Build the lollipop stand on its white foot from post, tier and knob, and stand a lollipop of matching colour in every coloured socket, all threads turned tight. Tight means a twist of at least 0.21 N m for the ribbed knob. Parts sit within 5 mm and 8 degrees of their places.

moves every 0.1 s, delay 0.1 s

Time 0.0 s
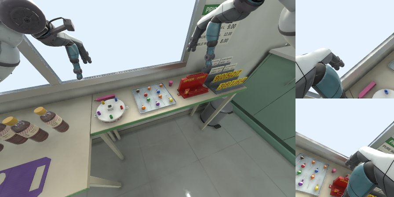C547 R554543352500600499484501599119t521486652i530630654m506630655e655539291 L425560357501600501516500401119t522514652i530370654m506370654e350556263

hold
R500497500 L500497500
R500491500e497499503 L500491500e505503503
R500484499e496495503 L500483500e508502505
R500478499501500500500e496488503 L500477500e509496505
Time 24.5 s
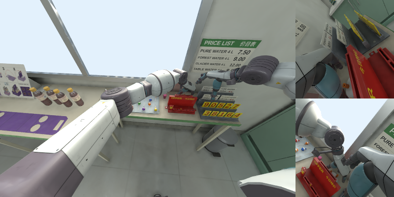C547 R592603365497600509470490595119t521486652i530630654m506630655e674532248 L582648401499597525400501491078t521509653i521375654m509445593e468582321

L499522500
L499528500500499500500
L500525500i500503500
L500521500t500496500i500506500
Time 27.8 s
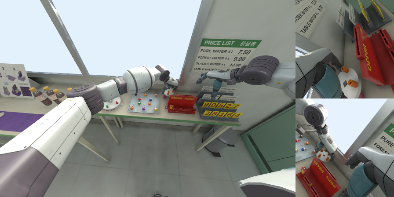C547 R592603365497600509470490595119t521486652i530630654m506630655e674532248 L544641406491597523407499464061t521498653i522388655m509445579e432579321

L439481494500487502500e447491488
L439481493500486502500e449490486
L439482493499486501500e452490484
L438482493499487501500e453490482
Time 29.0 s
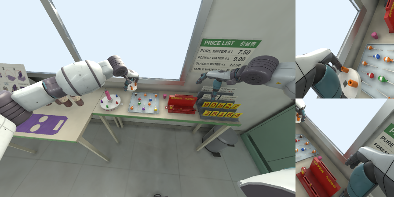C547 R592603365497600509470490595119t521486652i530630654m506630654e674532248 L466620396477596514442497419061t521498653i522388655m509445579e373567296

L437491493500487500500e469492469
L438494494501487499500e471494468
L442499494501488498500e474496469
L451505495500490498500e479499473
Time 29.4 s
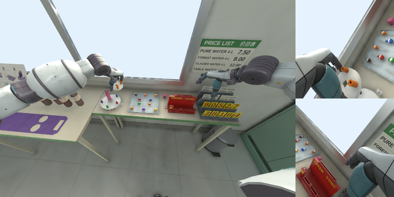C547 R592603365497600509470490595119t521486652i530630654m506630654e674532248 L440615393476596510458499409061t521498653i522388655m509445579e360564283

L462504497500492498500e485499479
L474505498500494499500
L482505498501496499500
L491502500
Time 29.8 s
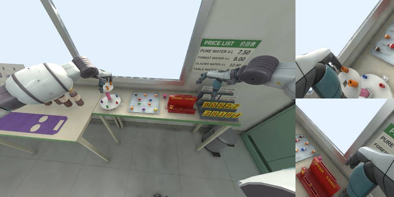C547 R592603365497600509470490595119t521486652i530630654m506630654e674532248 L424617391478597507470500405061t521498653i522388655m509445579e353564274

L497500500500499500500
hold
hold
L501500500500499502500
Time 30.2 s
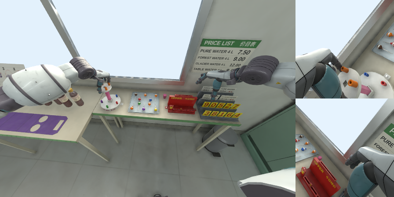C547 R592603365497600509470490595119t521486652i530630654m506630654e674532248 L421618391478597508471501404061t521498653i522388655m509445579e352564272

L501500500501498502500
L501503500
L501506500500499501500
L501509500
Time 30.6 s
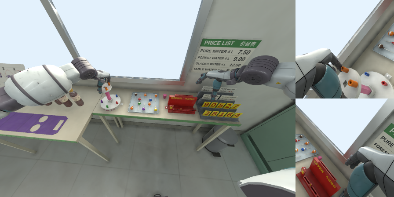C547 R592603365497600509470490595119t521486652i530630654m506630654e674532248 L421618391476597508473501404061t521498653i522388655m509445579e353565273

L500509500
L500509500
L500507500
L500507500
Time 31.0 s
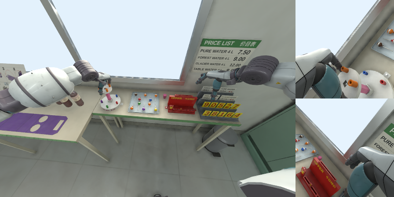C547 R592603365497600509470490595119t521486652i530630654m506630654e674532248 L421622391475597507474501404061t521498653i522388655m509445579e353566273

L500506500
L500507500
L500507500
L500506500
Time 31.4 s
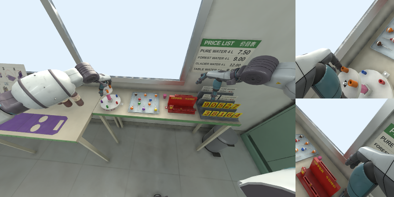C547 R592603365497600509470490595119t521486652i530630654m506630654e674532248 L421625391476597507474501404061t521498653i522388655m509445579e354568273

L500503500
L500501500
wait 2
Lt501488501i501512501
Lt501500500i501500500
Lt500501500i500499500
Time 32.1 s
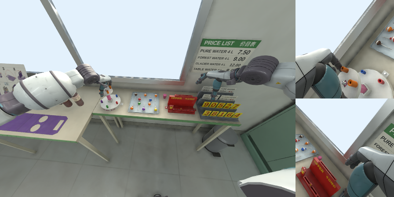C547 R592603365497600509470490595119t521486652i530630654m506630654e674532248 L421626391476597508474501404063t522499653i522387655m509445579e354568273

hold
L500501500t500501500
Li500499500
Lt500504500i500495500m500500501
Lt500507500i500492500m500501506
Lt500505500m500502509
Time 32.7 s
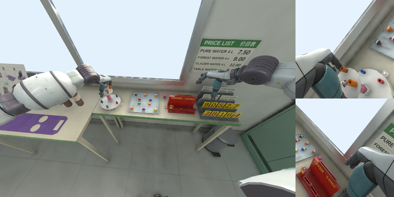C547 R592603365497600509470490595119t521486652i530630654m506630654e674532248 L421627391475597507474501404067t522502653i522384655m509445579e354568273

Lt500501500m500501509
L500494500m500500507
L500483500e498490501
L500472500e497485501
